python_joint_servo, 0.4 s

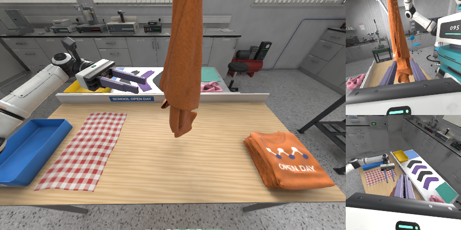R joints 133 31 -71 78 -67 82 -170, 470 -32 648, 51 60 -62, 79 -61 6, 3. L joints 66 44 -52 73 147 -86 -75, 491 114 347, -23 -96 -15, -97 23 0, 46. Torso joints 382. Base. Head 0 46. Camera 151 0 552, 70 0 -72, 0 -100 0
right.servo_j([2.317, 0.534, -1.245, 1.369, -1.176, 1.432, -2.964])
right.gripper.move(0.003)
left.servo_j([1.160, 0.769, -0.915, 1.266, 2.568, -1.498, -1.312])
left.gripper.move(0.046)
torso.move(0.382)
base.move(0.000, 0.000, 0.000)
head.move(-0.001, 0.798)

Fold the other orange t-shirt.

right.servo_j([2.318, 0.533, -1.244, 1.366, -1.175, 1.433, -2.966])
right.gripper.move(0.001)
left.servo_j([1.257, 0.545, -0.899, 0.964, 2.509, -1.715, -1.352])
